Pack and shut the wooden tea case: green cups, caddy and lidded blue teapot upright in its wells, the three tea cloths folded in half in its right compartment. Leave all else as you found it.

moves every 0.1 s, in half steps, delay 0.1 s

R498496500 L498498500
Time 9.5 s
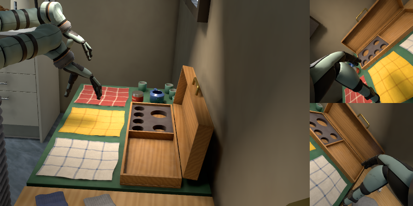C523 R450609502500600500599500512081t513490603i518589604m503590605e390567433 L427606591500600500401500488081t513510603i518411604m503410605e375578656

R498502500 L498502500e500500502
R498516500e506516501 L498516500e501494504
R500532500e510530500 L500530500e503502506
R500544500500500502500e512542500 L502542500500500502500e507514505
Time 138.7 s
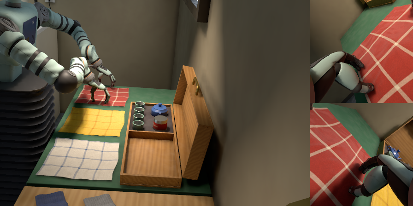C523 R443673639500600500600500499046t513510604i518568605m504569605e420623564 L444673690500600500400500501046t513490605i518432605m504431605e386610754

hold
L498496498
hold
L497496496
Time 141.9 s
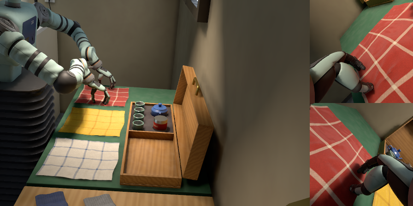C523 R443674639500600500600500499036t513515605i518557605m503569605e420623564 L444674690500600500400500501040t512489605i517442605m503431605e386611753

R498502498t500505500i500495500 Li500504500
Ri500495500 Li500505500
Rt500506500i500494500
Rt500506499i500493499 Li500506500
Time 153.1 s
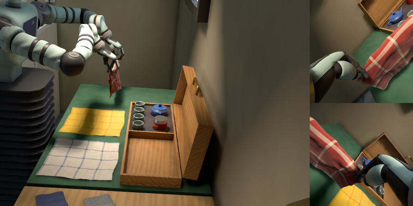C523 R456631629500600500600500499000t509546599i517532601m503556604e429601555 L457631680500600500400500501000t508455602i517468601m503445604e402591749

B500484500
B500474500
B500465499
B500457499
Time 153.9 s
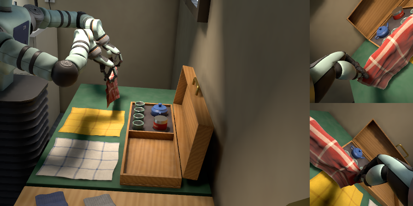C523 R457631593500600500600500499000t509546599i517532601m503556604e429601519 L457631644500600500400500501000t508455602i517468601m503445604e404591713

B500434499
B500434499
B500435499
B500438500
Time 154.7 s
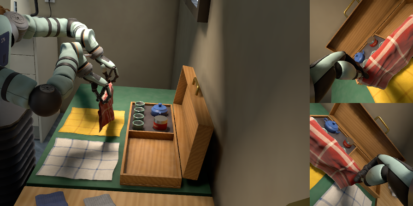C523 R457631539500600500600500499000t509546599i517531601m503556604e429601466 L458631590500600500400500502000t508455602i517468601m503445604e404591660

B500472500
B500482500
B500491500
hold
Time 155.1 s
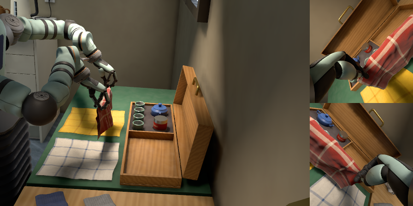C523 R457631530500600500600500499000t509546599i517531601m503556604e429601457 L458631581500600500400500502000t508455602i517468601m503445604e404591651

hold
hold
hold
hold
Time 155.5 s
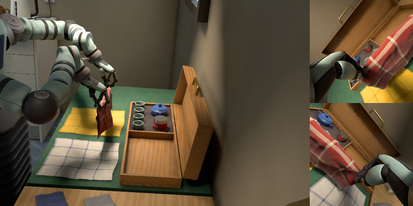C523 R457631531500600500600500499000t509546599i517531601m503556604e429601457 L458631582500600500400500502000t508455602i517468601m503445604e405591651

hold
hold
hold
R499496494 L499496494
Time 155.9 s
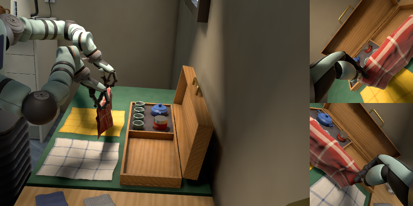C523 R457631531500600500600500499000t509546599i517531601m503556604e429601457 L458631582500600500400500502000t508455602i517468601m503445604e405591651

R502496486 L502496486
R508496474500500498500 L506496475500500498500
R512496464 L510496464
R515496455502500498500 L513496455501498496500
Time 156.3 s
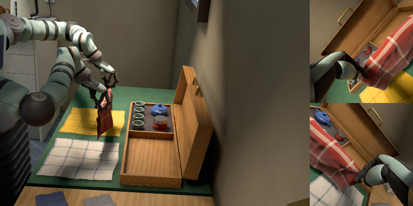C523 R459631526501600500600499499000t509546599i517531601m503556604e428602453 L460631577501600500400501502000t508455602i517468601m503445604e409592647

R516496449501498496500 L514494449
R518494448499498496500 L516494449499498496500
R518494448499500496500 L516494449499500496500
R516496451499500496500 L514494451499500496500
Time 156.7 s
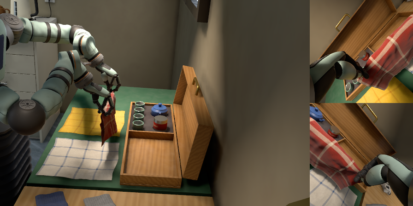C523 R464630515504600500600496500000t509546599i517531601m503556604e424603443 L464630565503600500400503501000t508455602i517468601m503445604e417594637

R516496451499500496500 L514496451499498496500
R518496450 L516494449499498496500i497515490
R518494450499500496500 L516494449501500496500
R521494452 L519496452501500496500
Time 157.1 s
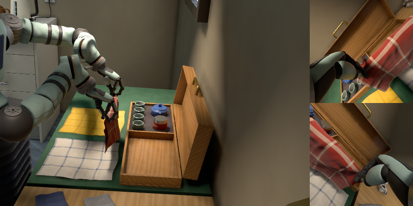C523 R469630504506600500600494500000t509547599i517531601m503556604e419603434 L469630554506600501400506500000t508455602i517467602m503445604e424595626

R525496453499498496500 L523496456499498494500
R530496461501498496500 L530496463i497517488
R537496468501500496500 L535496468499500496500
R543496475499500494500 L543496477499500494500
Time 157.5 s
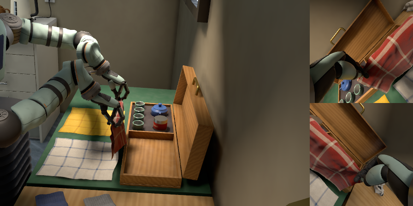C523 R476630495509600501600491501000t509547599i517531601m503556604e415603429 L476630545508600501400508499000t508455602i517468601m503445604e428595617

R546498483499500494500 L546496484499500494500
R547498492 L547496492499500494500
R550496498499500496500 L551496500499500494500i497515490
R551496502499500494500 L551498504499500494500
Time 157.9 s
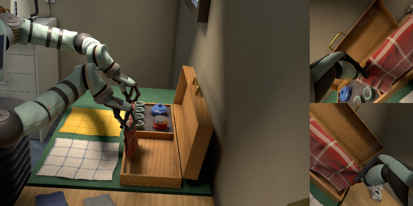C523 R488630492511599500599489501000t509547599i517531601m503556604e417603431 L487630543512599501401512499000t508455602i517468601m503445604e429596611

R549498502501500494500 L551498502499500494500
R549498502501500494500 L551498502499500494500
R551496500 L549498502i497517488
R549500502499500494500 L549498504499500494500
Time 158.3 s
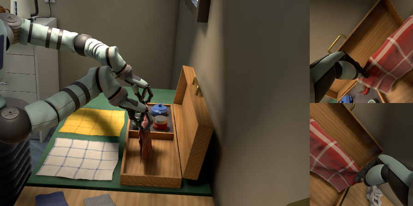C523 R500630492515599500599485501000t509547599i517531601m503556604e420603437 L499630543514599501401514499000t508455602i517467602m503445604e430596606

R549502504499500494500 L549500504499500494500
R549504502 L549506504499500494500
R549508502501500496500 L549508504
R547512503501500494500 L549512504499502496500i497515490
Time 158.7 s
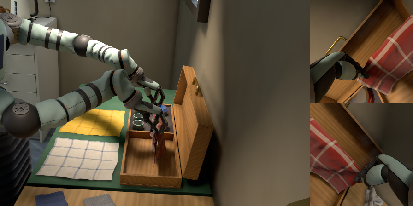C523 R512632492517599500599483502000t509547599i517531601m503556604e424603444 L511632543517599500402517498000t508455602i517468601m503445604e431595600

R547514501 L549514502
R547516501499502496500 L547516503499500496500
R545516503 L545516503
R539516504499500496500 L541514504501500496500i497517488
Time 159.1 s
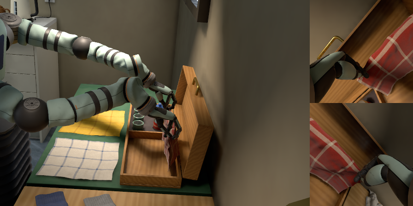C523 R523636492519598500598481501000t509547599i517531601m503556604e428603452 L522636543518598500402518499000t508455602i517467602m503445604e432595590

R533512503 L533512505
R521506503 L523508502499500496500
R511502502 L511504502i497515489
L501498504
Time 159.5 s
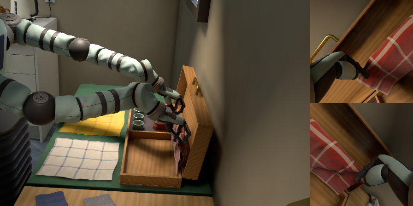C523 R529639492520598500598480501000t509547599i517531601m503556604e430601459 L529639543520598501402520499000t508455602i517468601m503445604e431593578

R498496502
R496496503500500498500 Li497515490
hold
R496496501
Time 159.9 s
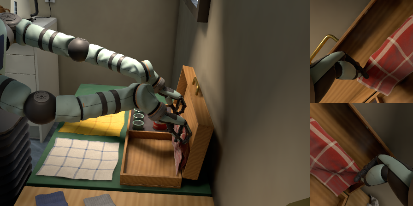C523 R529639493521598500598479501000t509547599i517531601m503556604e430602459 L529639543520598500402521499000t508454602i517467602m503445604e431593578

hold
hold
hold
hold
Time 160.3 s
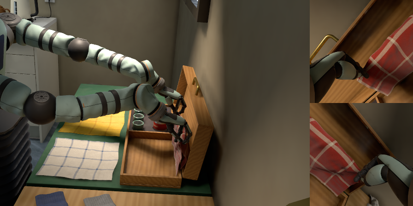C523 R529639492521598500598479501000t509547599i517531601m503556604e430602459 L529639543521598500402521499000t508454602i517467602m503445604e431593578

hold
R494496503
hold
R496496503
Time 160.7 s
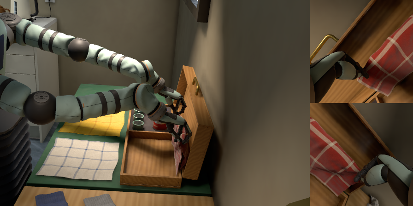C523 R529639493521598500598479501000t509547599i517531601m503556604e430602459 L529639543521598500402521499000t508454602i517467602m503445604e431593578

hold
hold
hold
hold
